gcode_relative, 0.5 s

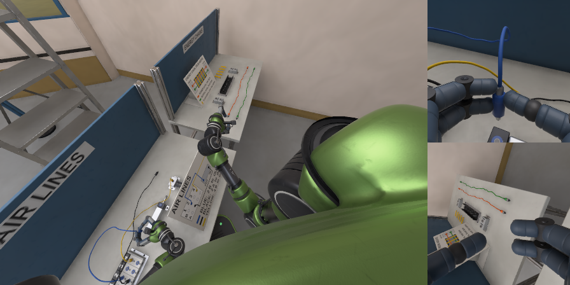R 517 -307 400, 45 -68 -57, -69 14 -71, 24, tips 0 -21 129, 12 20 130, -12 20 131. L 276 300 124, 43 87 -26, 89 -45 -4, 6, tips 0 13 127, 12 -10 129, -12 -11 131. Base. Camera 95 -30 949, 49 -24 -84, -44 -90 0

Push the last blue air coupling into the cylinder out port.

T1 G91 G1 X0.4 Y-0.1 Z-0.2 A0.0 B0.0 C0.0 S24.1
T2 G91 G1 X-1.2 Y-11.3 Z-21.8 A7.5 B-2.9 C-3.0 S0.0
